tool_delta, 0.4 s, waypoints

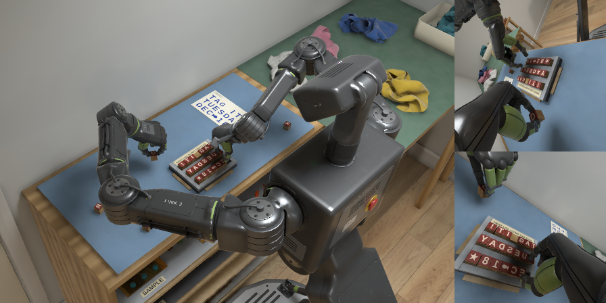R 49 1126 1046, 0 100 -1, -55 1 83, 16, tips 15 25 124, 15 68 125, 7 44 69, -10 40 64, -22 39 57. L -156 1113 1029, -5 97 24, -98 0 -22, 7, tips 16 -30 124, 16 -60 125, 7 -45 63, -11 -43 56, -22 -42 51. Base. Camera 1203, 4 73 68, 100 -6 0

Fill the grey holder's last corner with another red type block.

R383532490500500527500t500500500i500499500m500500503r500500501l501500503 L512375497517502561493t501486496i502512496m500500500r500501500l500500500
